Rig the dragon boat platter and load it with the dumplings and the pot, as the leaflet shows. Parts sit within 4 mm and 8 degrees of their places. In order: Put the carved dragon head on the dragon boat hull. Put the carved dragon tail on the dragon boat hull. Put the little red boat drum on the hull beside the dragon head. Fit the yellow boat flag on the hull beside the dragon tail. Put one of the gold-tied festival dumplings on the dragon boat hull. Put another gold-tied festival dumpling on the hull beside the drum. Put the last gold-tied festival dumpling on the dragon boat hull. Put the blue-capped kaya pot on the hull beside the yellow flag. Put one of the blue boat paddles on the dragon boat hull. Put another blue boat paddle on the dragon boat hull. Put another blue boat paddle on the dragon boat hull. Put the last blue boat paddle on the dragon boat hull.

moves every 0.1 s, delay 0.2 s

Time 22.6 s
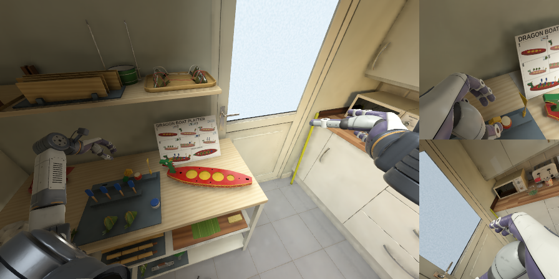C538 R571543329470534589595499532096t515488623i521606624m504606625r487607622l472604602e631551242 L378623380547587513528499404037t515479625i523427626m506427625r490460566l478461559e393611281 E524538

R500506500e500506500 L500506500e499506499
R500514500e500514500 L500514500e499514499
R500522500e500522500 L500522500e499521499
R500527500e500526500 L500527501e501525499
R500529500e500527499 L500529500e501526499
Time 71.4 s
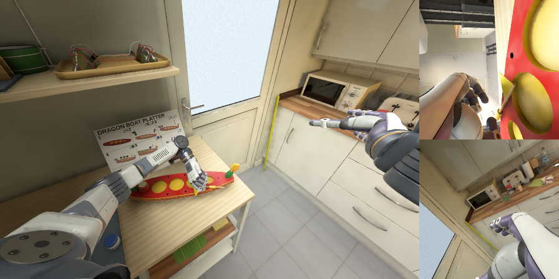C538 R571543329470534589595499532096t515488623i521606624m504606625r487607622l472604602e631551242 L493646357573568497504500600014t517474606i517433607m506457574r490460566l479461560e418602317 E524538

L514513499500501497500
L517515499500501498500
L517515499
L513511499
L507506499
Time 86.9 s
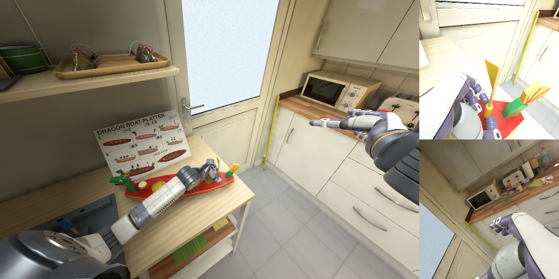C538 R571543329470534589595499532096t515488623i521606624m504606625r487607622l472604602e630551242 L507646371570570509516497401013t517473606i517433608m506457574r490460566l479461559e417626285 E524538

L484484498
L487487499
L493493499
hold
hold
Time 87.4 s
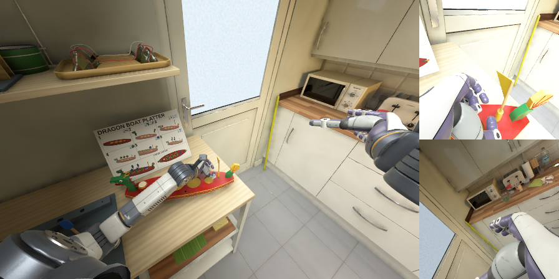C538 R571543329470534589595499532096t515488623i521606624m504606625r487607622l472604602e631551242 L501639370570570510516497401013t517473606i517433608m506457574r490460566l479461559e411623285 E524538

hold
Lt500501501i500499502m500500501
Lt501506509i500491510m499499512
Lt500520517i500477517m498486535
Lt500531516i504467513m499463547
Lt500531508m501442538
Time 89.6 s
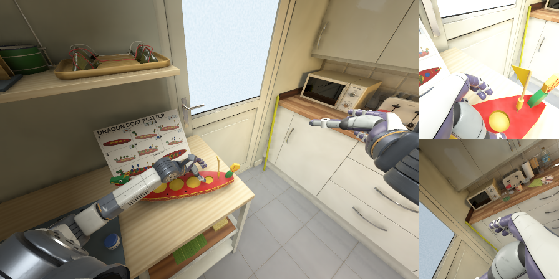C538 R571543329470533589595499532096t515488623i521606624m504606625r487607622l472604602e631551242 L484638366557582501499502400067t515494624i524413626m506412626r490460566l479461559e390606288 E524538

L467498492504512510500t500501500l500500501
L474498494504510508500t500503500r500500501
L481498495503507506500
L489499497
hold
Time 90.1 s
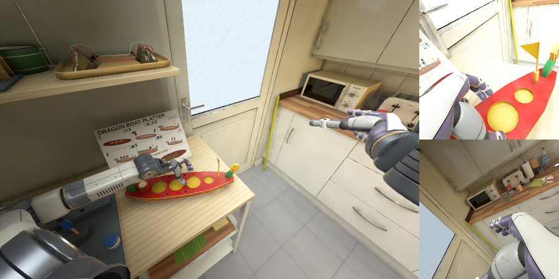C538 R571543329470533589595499532096t515488623i521606624m504606625r487607622l472604602e631552242 L467638362541591497477507403064t515492624i524414626m506413625r490460566l478461560e377587287 E524538

hold
hold
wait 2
L499501500
hold
hold
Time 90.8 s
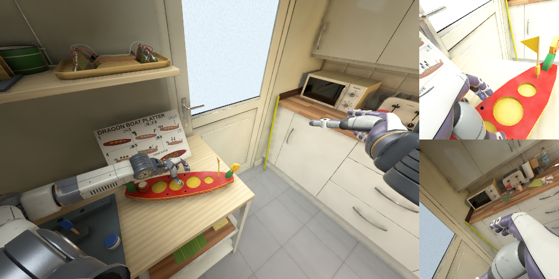C538 R571543329470534589595499532096t515488623i521606624m504606625r487607622l472604602e631551242 L466638361540592497476507403064t515493624i524414626m506413625r490460566l478461560e376585287 E524538

hold
B499498504
B495492515
B489484532
B483476548
B478471560
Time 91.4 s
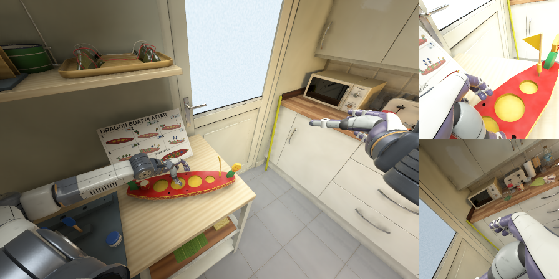C539 R571543329470534589595499532096t515488623i521606624m504606625r487607622l472604602e631551240 L466638361540592497476507403064t515493624i524414626m506413625r490460566l478461560e376585286 E524538

B474468568
B472467573
B472470571
B472475566
B476481556
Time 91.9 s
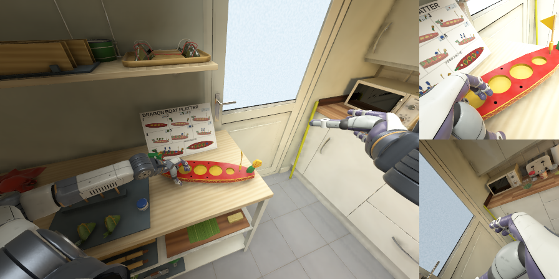C538 R571543329470533589595499532096t515488623i521606624m504606625r487607622l472604602e631552242 L466638361540592497476508403064t515493624i524414626m506413625r490460566l478461560e376585287 E524538

B481486543
B488492527
hold
hold
hold
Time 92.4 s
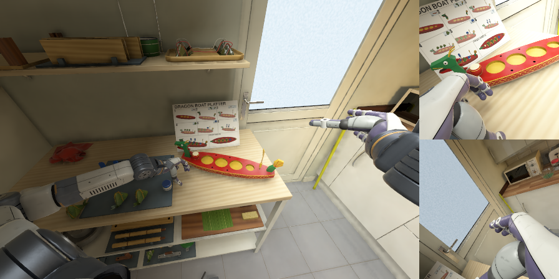C538 R571543329470533589595499532096t515488623i521606624m504606625r487607622l472604602e631552243 L466638362540591498477508403064t515493624i524414626m506413625r490460566l478461560e377585288 E524538

hold
hold
hold
hold
hold
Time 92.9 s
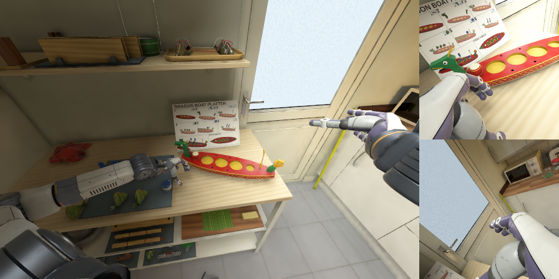C538 R571543329470533589595499532096t515488623i521606624m504606625r487607622l472604602e631552242 L466638361540592497476507403064t515493624i524414626m506413625r490460566l478461560e377585287 E524538

hold
hold
hold
L495498504501502501500
L489497509502503503500
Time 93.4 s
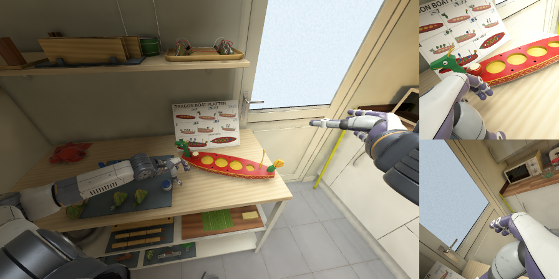C538 R571543329470534589595499532096t515488623i521606624m504606625r487607622l472604602e631552242 L466638361540592497476507403064t515493624i524414626m506413625r490460566l478461560e376585287 E524538

L482495516503506505500
L477493519504507506500
L469490523506510508500
L464490522507512509500
L460488520508513510500
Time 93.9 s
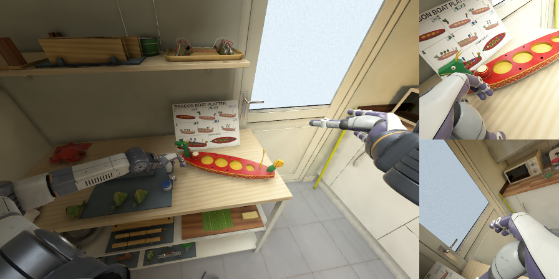C538 R571543329470534589595499532096t515488623i521606624m504606625r487607622l472604602e631552242 L454635370530595499463511408064t515493624i524414626m506413625r490460566l478461560e374574290 E524538

L459488513508513510500
L461488503509514510500
L464489495509513509500
L468490487509512507500
L472492481508509506500
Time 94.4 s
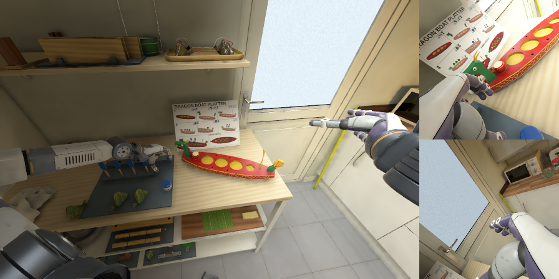C538 R571543329470534589595499532096t515488623i521606624m504606625r487607622l472604602e631552242 L436630373516598507444515419064t515493624i524414626m506413625r490460566l478461560e372548292 E524538

L476493477507508505500
L477495473506508505500
L478497470505508504500
L479500467505508504500
L479505467506508504500
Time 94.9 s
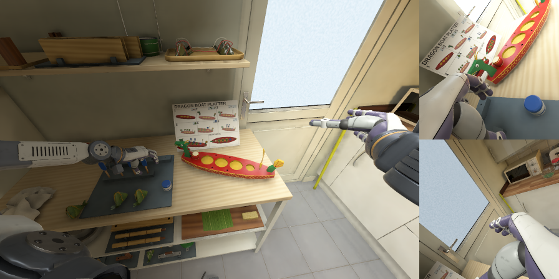C538 R571543329470533589595499532096t515488623i521606624m504606625r487607622l472604602e631552242 L424626362509598517431519430064t515493624i524414626m506413625r490460566l478461560e369537280 E524538

L479515467506508504500
L481525470506507504500
L488532480504505502500
L494533491502503501500e496530492
L498528499e498526500
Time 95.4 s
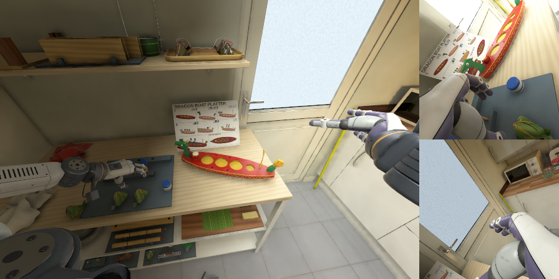C538 R571543329470533589595499532096t515488623i521606624m504606625r487607622l472604602e631552242 L415636348506596527422521440064t515493624i524414626m506413625r490460566l478461560e364545264 E524538

L500520500e499519502
L501511500
hold
hold
hold
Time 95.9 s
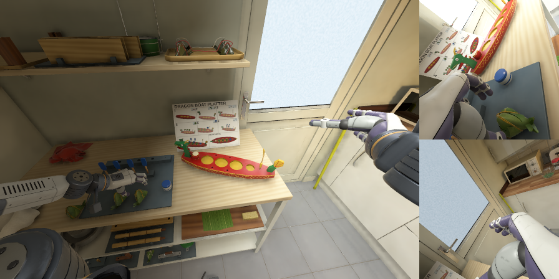C538 R571543329470534589595499532096t515488623i521606624m504606625r487607622l472604602e631551242 L414643347506596526422521441064t515493624i524414626m506413625r490460566l478461560e363553263 E524538

hold
hold
hold
L500499500
hold
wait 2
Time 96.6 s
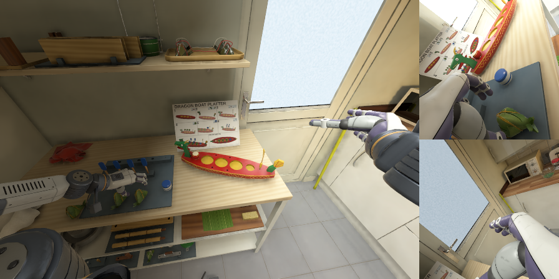C538 R571543329470534589595499532096t515488623i521606624m504606625r487607622l472604602e631551242 L414643348505596526422521441064t515493624i524414626m506413625r490460566l478461560e363553263 E524538

L500505501
L500511502
L501518503
L501522503
L501524503
L500523503
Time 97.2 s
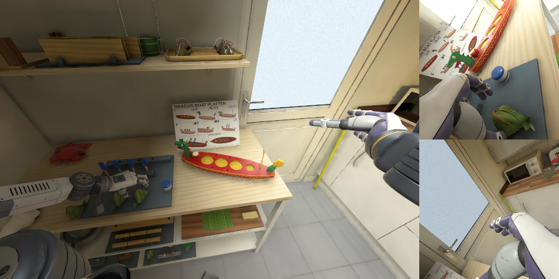C538 R571543329470534589595499532096t515488623i521606624m504606625r487607622l472604602e631551242 L415649348506596526422521441064t515493624i524414626m506413625r490460566l478461560e364557265 E524538

L501519502e502509508
L500513501e502502510
L500507501e501497508
hold
L500501500
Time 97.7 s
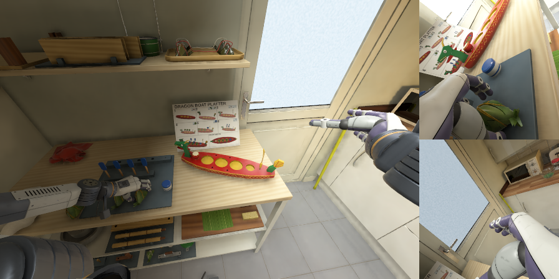C538 R571543329470534589595499532096t515488623i521606624m504606625r487607622l472604602e631551242 L415657349506596526422521441065t515493624i524414626m506413625r490460566l478461560e365561270 E524538

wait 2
Lt500495500i500504500m500505500
hold
Lt500495500i500505500m500505500
Lt500495500i500505500m500505500
Lt500495500i500505500m500505500
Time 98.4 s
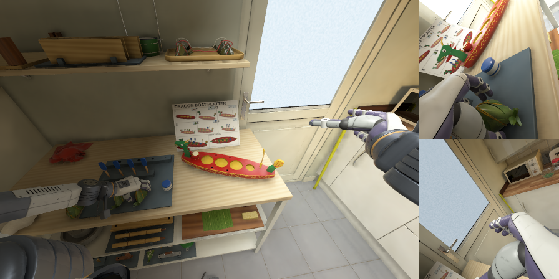C538 R571543329470533589595499532096t515488623i521606624m504606625r487607622l472604602e631551242 L415657349505596526422520441058t515490624i523417626m506417626r490460566l478461560e365561270 E524538

Lt500495500i500505500m500505500
Lt500501500i500505500m500505500
Li500500499m500505500
Li500499500m500505500
Lm500506500
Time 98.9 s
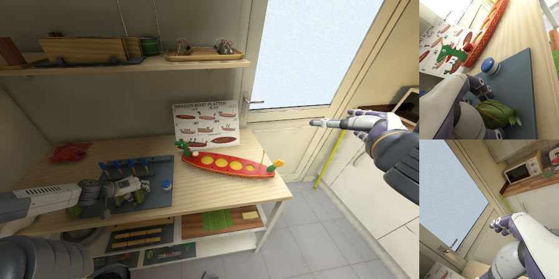C538 R571543329470534589595499532096t515488623i521606624m504606625r487607622l472604602e631551242 L415657349505596526422521441050t514488624i524423626m506425626r490460566l478461560e365561270 E524538

Lt501497500i500501500m500501499
Lt501492500i500504500m500502499r500500499l501500499
Lt501487499i500506499m500503498r500500497l501500497
Lt501487499m500505499
L500497500t501488498i499507499m500506498r500500497
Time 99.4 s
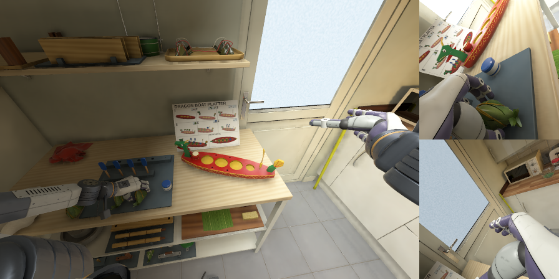C538 R571543329470534589595499532096t515488623i521606624m504606625r487607622l472604602e631551242 L415657349505596526422521441047t515487624i524422625m506428625r490460565l479461559e365561270 E524538

L500490500t501488499m500506499r500500497l501499497
L502481501i499508499
L506474503t500489499r500500497e498482498
L516470508500501500500r500500497l500500498e500482506
L529469515500503500500
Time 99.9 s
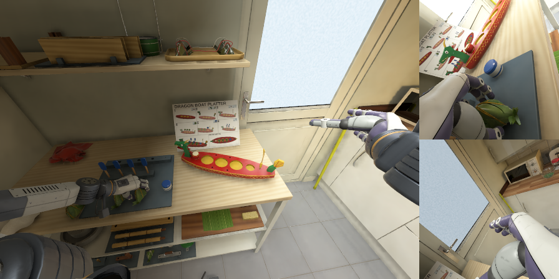C538 R571543329470534589595499532096t515488623i521606624m504606625r487607622l472604602e631551242 L415652350505596526422521441044t515485624i524423625m506429625r490460561l479460555e364557269 E524538

L539473520500504500500r500499497l500500498
L542478520500504500500e510488532
L541480520500504500500
L542478521500504500500r500499499l500499499
L544478521500504500500
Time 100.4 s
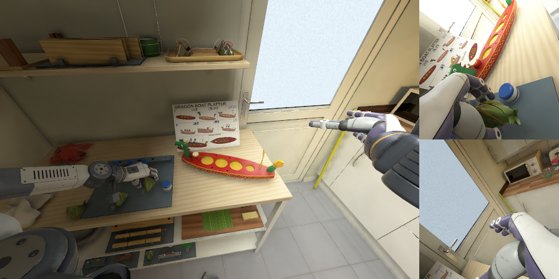C538 R571544329470534589595499532096t515488623i521606624m504606625r487607622l472604602e630552241 L430640357507596526419520445042t515484624i524424625m506430625r490459558l479460552e367550281 E524538

L548478524501505500500t501488498i499508499m501506499r500499499
L551481526501505500500
L554484527500505500500r499499499l500499499
L554488527500505500500
L555493527501506500500
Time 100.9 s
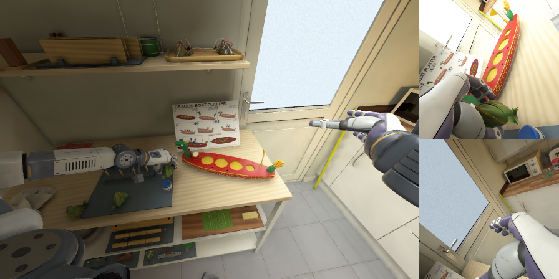C538 R571543329470534589595499532096t515488623i521606624m504606625r487607622l472604602e631552242 L454630369509596526414520452040t515483624i524425625m506431625r490458557l478459551e374558296 E524538

L555498527501506499500
L555504526500505500500
L554507526500505500500
L554511526501506500500
L553514526501506500500
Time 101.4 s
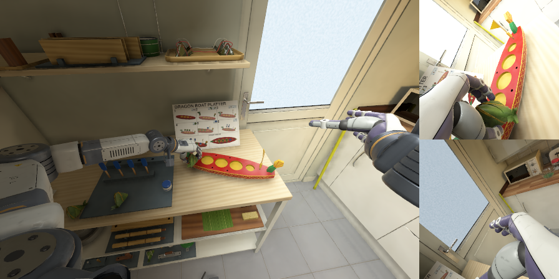C538 R571543329470534589595499532096t515488623i521606624m504606625r487607622l472604602e631552242 L480629383511596525410520460039t515483624i524426625m507431625r490458556l478458551e392570316 E524538

L552516525501505500500
L549516524501505500500
L542517520501504500500
L532519516501503500500
L520520510
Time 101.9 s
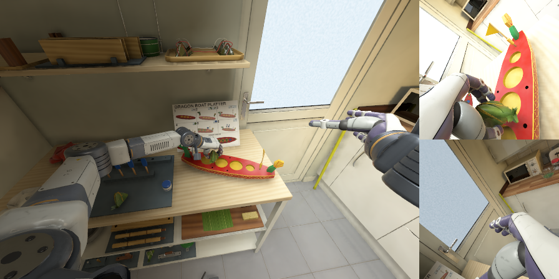C538 R571543329470534589595499532096t515488623i521606624m504606625r487607622l472604602e630552242 L508637396513596524407520470039t515483624i524426625m507432625r490458556l478458551e416580328 E524538

L508519505e515508503
L502512502
hold
L500500500
hold
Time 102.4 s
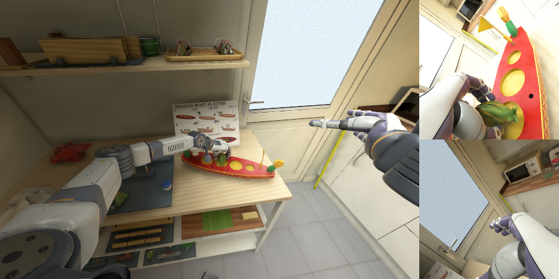C538 R571543329470534589595499532096t515488623i521606624m504606625r487607622l472604602e631552242 L513644399514596524406521471039t515482624i524426625m507432625r490458556l478458551e424583330 E524538

hold
L499503499
L499505499
L499507499
L500506500500501499500
L500507500
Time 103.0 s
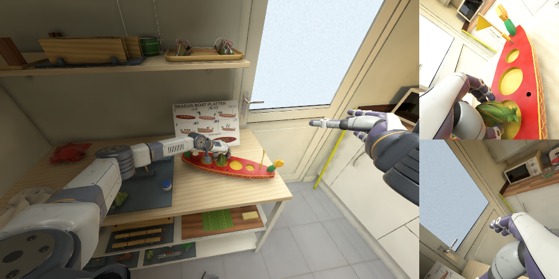C538 R571543329470534589595499532096t515488623i521606624m504606625r487607622l472604602e631552242 L513646399514596524407521471038t515482624i524427625m507432625r490458556l478458551e424584330 E524538

L500506500
L500506499
L500506499
L500505500
hold
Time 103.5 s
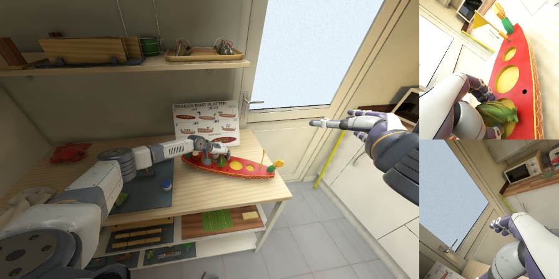C538 R571543329470534589595499532096t515488623i521606624m504606625r487607622l472604602e631552242 L513649399515596524406521472038t515482624i524427625m507432625r490458556l478458551e425586329 E524538

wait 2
Lt501492499i499504499m500503499
L501499500t500497500i500501500m500501500
L501498500t500501500i500499500m500499500
L502497500t500503500i500497500m500497500
L501495500t500505500i500495500m500495500
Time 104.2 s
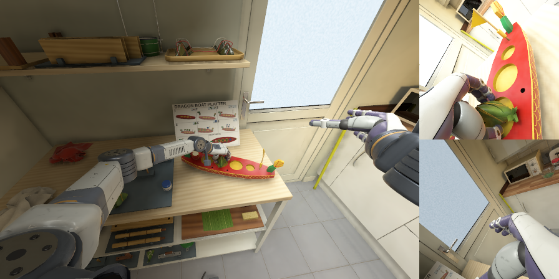C538 R571543329470534589595499532096t515488623i521606624m504606625r487607622l472604602e631552242 L513649399515596524406521472040t515483624i524426625m507431626r490458556l478458551e425586329 E524538

L500493500t500509500i500491500m500486500r500500503l500501504
L499491500t500504500i500494500m500488500r500501504l500501503
L499488499r500502507l501502506
L498482497r500501504l501501503
L496478496r500499504l500500503
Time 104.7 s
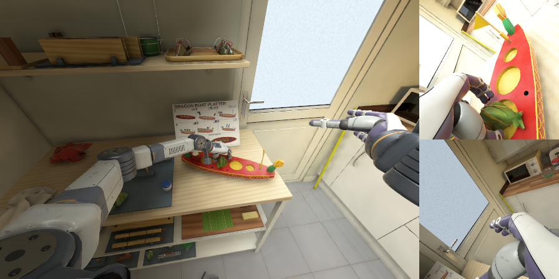C538 R571543329470534589595499532096t515488623i521606624m504606625r487607622l472604602e631552242 L513646399515596524406521472057t515490624i524418625m507418626r490458559l478459554e424585329 E524538

L496478496r500500502l500500502
L498480496r500500502
L499487498e495490502
Lr500500501l501500501
Lr500501501
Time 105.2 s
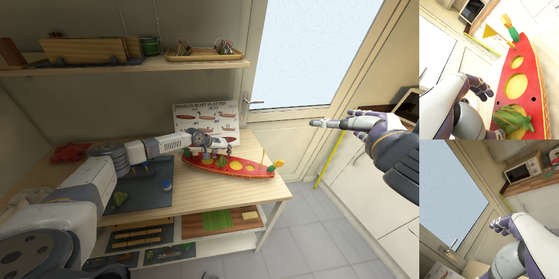C538 R571543329470533589595499532096t515488623i521606624m504606625r487607622l472604602e631552242 L512636397515596524406522472057t515489624i524418625m507417625r490459564l478460558e420580330 E524538

hold
L500500500r500501501
Ll500501501e501505499
Le502516495
Le503523492
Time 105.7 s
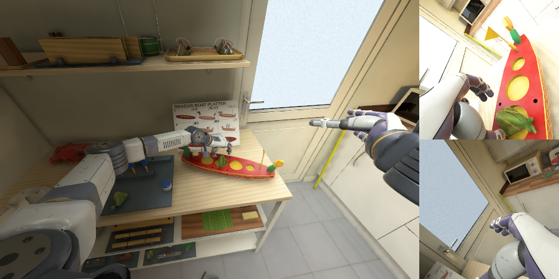C538 R571543329470534589595499532096t515488623i521606624m504606625r487607622l472604602e631551242 L512636397515596524406521472057t515489624i524418625m507417625r490460566l479461559e420579330 E524538

Le505526491
L501500500e506525491
Le508526490
Le510526489
Le512526489
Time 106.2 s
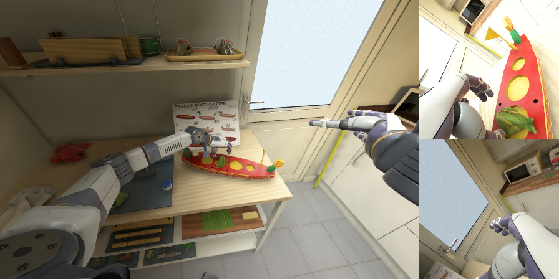C538 R571543329470534589595499532096t515488623i521606624m504606625r487607622l472604602e631552242 L512636397515596524406521472057t515489624i524418625m507417625r490460566l479461560e422591325 E524538

L500500500e514525489
Le516525488
Le519524487
Le521523487
Le523522487
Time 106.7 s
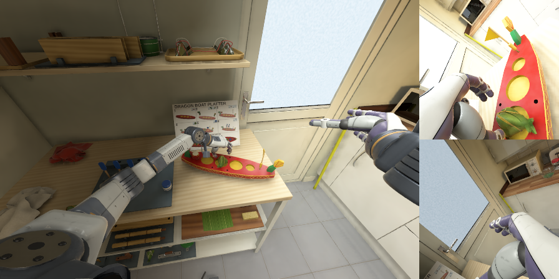C538 R571543329470534589595499532096t515488623i521606624m504606625r487607622l472604602e631552242 L512636397515596524406522472057t515489624i524418625m507417625r490460566l479461560e429604320 E524538

Le525521487
Le525517489
hold
hold
hold
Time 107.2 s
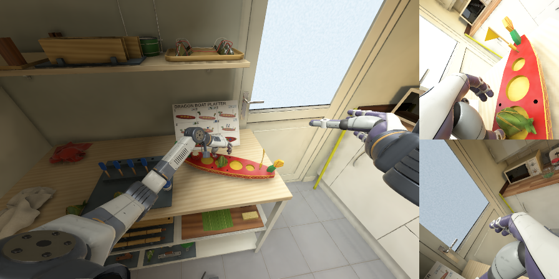C538 R571543329470534589595499532096t515488623i521606624m504606625r487607622l472604602e631552242 L512636397515596524406522472057t515489624i524418625m507417625r490460566l479461560e440613314 E524538

hold
L498494500t500503500i499496500m500497500
L495489498500499500500
L485491493500498501500
L473500487500498501500i500499500
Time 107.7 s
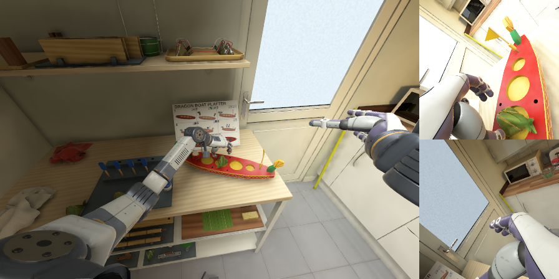C538 R571543329470534589595499532096t515488623i521606624m504606625r487607622l472604602e631552242 L511634397515596524407521472061t515491624i524415625m507415625r490460566l479461560e439612314 E524538

L461507482501497501500
L453509480501496501500e462514473
L449510478501496501500
L447511476501496501500
L447511476501496502500
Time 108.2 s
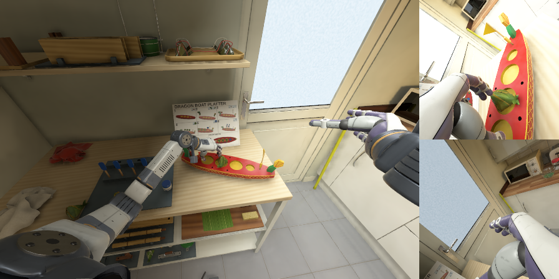C538 R571543329470534589595499532096t515488623i521606624m504606625r487607622l472604602e631552242 L493636388511596526408520467063t515492624i523414625m507414625r490460566l479461560e423617304 E524538

L447511475500496502500
L447509476500496502500
L446508476501496502500e462496462
L446506477501496502500e465494461
L447504476501496502500e468491460
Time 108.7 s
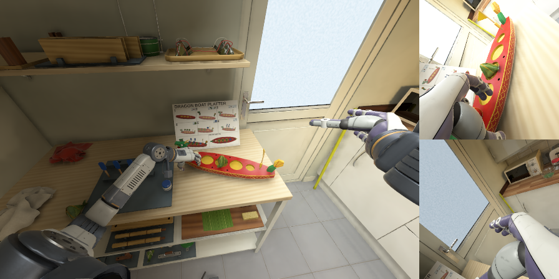C538 R571543329470533589595499532096t515488623i521606624m504606625r487607622l472604602e631551242 L466640376507595529410518461063t515492624i523414625m507414625r490460566l479461560e402617286 E524538

L446502476500496502500e469489460
L447501476500496502500
L446500476501496502500
L446498476501496502500
L446497476501495502500
